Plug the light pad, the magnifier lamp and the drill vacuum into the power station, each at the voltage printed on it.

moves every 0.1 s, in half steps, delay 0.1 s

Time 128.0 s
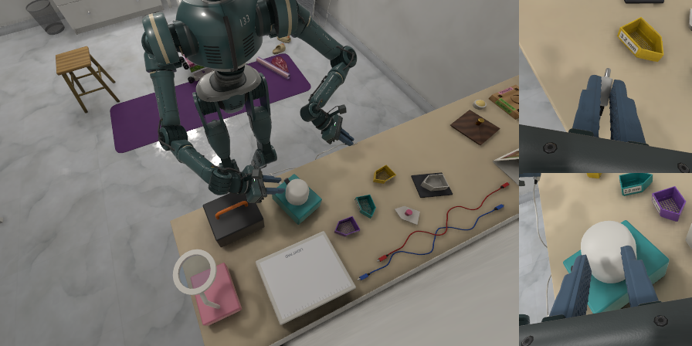C560 R509699353583553519522500403031e414684397 L581719408577558474468500405011e578680485

B490464502
B491465503
B491466503
B492469502
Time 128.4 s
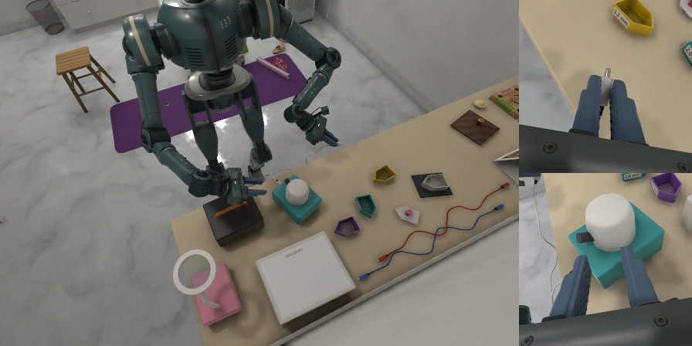C560 R493699352583553520523500403031e399684396 L564718407578558475469500405011e563680485

B493474501
B495479501
B496484501
B497489501
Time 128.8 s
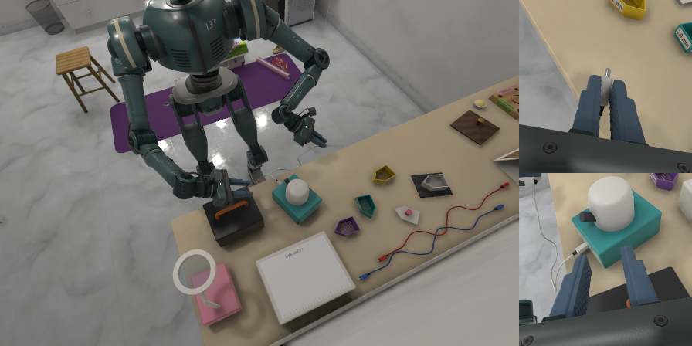C560 R485699351583553520523500403031e390684394 L556718407578558475469500405011e553680484

hold
hold
L502502501
hold
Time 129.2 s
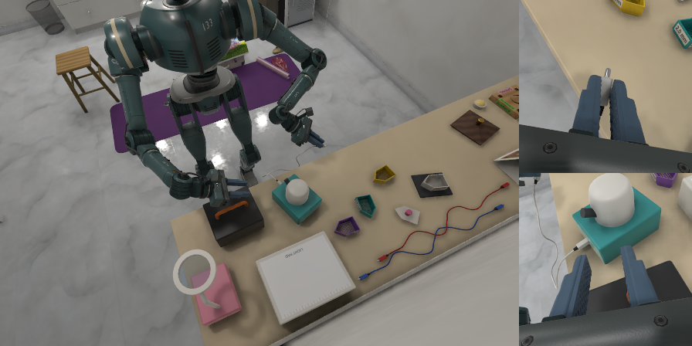C560 R484699351582553520523500403031e389684394 L555719407578558475469500405011e552680484

hold
hold
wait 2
R471526523499498506500 L455502487500514500500
R446554544497498514500 L409502471500528500500
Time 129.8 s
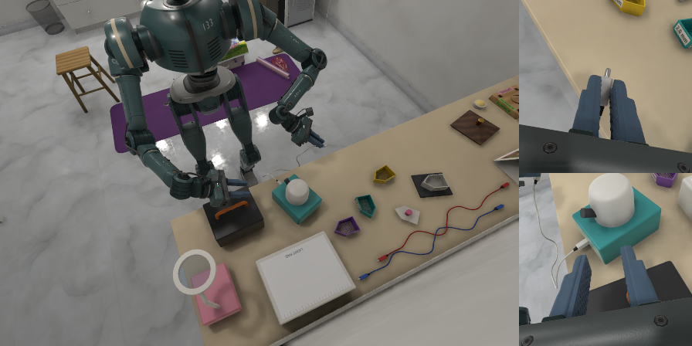C560 R484699351582553520524500403031e386685395 L555719407578557474469500405011e552681484

R449564536496498520500 L386502463500534500500
R472554510495496522500 L388502464500532500500
R493552496496496520500 L389506462500532500500
R504550493 L390508463500532500500
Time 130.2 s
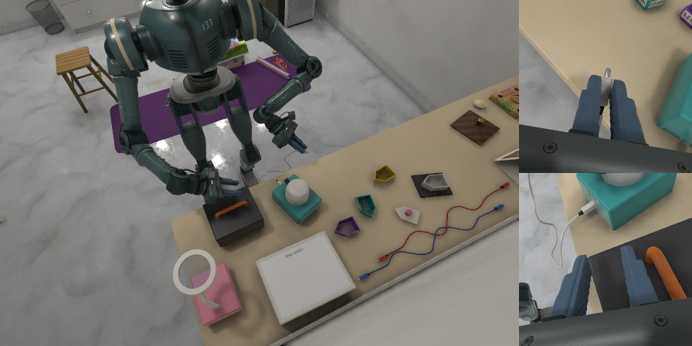C560 R475712357573565520526500403031e381688397 L531719399569558457447500415011e545687476

R506540497498500504500 L389510462500532500500
R503530499 L390510460500532500500
L388510459500532500500
L389510462502530501500
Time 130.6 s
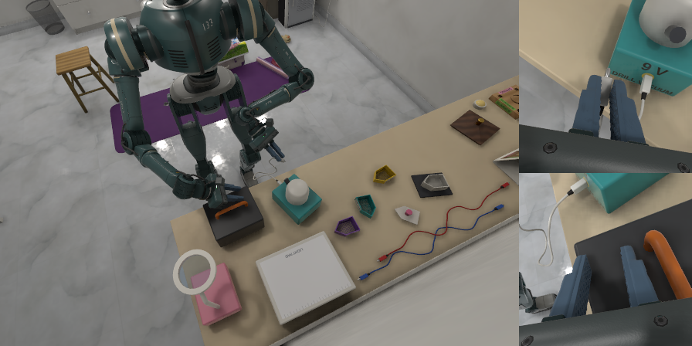C560 R476719356571568519526500403031e382688398 L508721391558557442429500429011e535692467

L387510461501532503500
L390510460499532502500
R500502500 L391512461500530500500
L398516462500528500500
